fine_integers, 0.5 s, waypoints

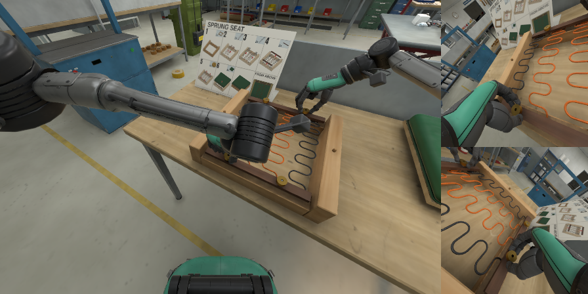R 635 -320 84, 1 3 -100, 37 93 3, 20, tips 15 30 125, 24 64 125, 6 64 125, -10 41 65, -21 39 59. L 424 -24 85, 3 1 -100, -95 -31 -3, 19, tips 15 -30 125, 24 -63 126, 7 -65 126, -10 -40 66, -22 -39 60. Base. Head 0 38. Camera 176 0 415, 64 0 -77, 0 -100 0
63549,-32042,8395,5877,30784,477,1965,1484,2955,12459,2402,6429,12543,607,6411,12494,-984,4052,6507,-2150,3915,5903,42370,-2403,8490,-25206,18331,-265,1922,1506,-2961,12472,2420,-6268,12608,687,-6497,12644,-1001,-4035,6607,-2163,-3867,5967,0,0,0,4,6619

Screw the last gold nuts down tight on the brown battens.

63439,-32033,8379,13880,28064,391,271,1681,4796,11816,2186,5374,12232,608,5589,12166,-976,4044,5922,-2045,4018,5473,42296,-2373,8465,-19330,24576,-402,155,1597,-4395,11974,2248,-5438,12318,606,-5561,12253,-994,-4027,6076,-2001,-3991,5432,-5,-4,2,-4,6619
